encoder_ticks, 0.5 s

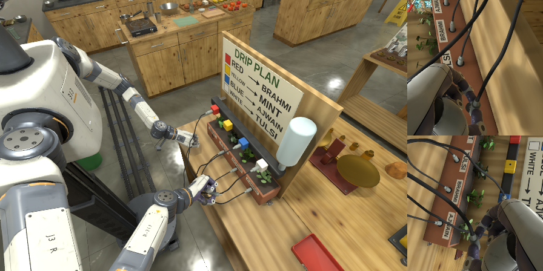R joints 70 80 -119 129 -30 -37 42, 445 -301 218, 69 -34 -64, 44 90 -1, 3, tips 18 34 107, 18 58 108, 7 45 63, -10 43 56, -22 42 51. L joints 25 33 -80 98 -33 -49 24, 482 85 57, 68 35 -64, -46 89 0, 3, tips 18 -33 107, 18 -58 108, 7 -46 63, -10 -44 55, -22 -42 51. Torso joints 925. Base. Camera 342 -554 885, 18 61 -77, 94 -34 -5
2844,2957,691,3518,1709,1629,2520,3,18,34,107,18,58,108,7,45,63,-10,43,56,-22,42,51,2328,2421,1140,3159,1675,1492,2322,3,18,-33,107,18,-58,108,7,-46,63,-10,-44,55,-22,-42,51,925,0,0,2048

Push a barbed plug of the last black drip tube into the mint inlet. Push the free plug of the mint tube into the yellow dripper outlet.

2968,2858,660,3581,1884,1668,2349,0,18,42,103,20,50,103,7,46,62,-11,42,56,-22,43,51,2327,2421,1140,3160,1675,1492,2322,0,18,-41,102,20,-50,103,7,-45,62,-10,-44,55,-22,-42,51,925,0,0,2048
